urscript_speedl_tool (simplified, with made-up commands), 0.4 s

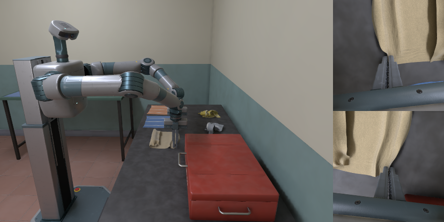R 46 612 1207, -1 100 3, 100 1 -4, 4. L 64 612 1416, -1 100 -3, -100 -1 4, 3. Base. Camera 625, 0 31 95, 100 1 0

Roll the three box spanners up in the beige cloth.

right: speedl(in_tool([-0.002, -0.011, 0.000, 0.00, -0.01, 0.00]), a=5)
right: rq_move(255)
left: speedl(in_tool([-0.002, 0.009, 0.000, 0.00, -0.01, 0.00]), a=5)
left: rq_move(255)
set_base([0.000, 0.000, 0.000])
